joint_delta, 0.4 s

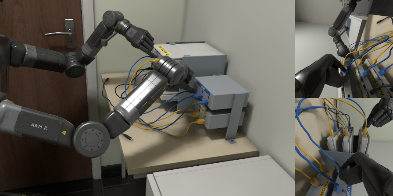R joints 77 13 -29 65 60 -63 -80, 755 -77 157, 76 4 -65, 2 100 9, 2, tips 13 35 125, 18 58 127, 6 45 63, -11 42 56, -22 41 51. L joints 73 21 -21 92 64 -77 -64, 656 108 235, 75 -13 -65, 1 98 -18, 2, tips 14 -34 124, 16 -58 127, 7 -45 62, -10 -43 56, -22 -42 51. Torso joints 164. Base. Camera 330 -893 576, 27 85 -46, 96 -28 4

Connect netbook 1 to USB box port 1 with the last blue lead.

R515489502451509513468498t502527489i503472488m500500500r501501500l500501500 L510491496463499512477498t504473489i504527488m500500500r500500500l500500500 B500500500
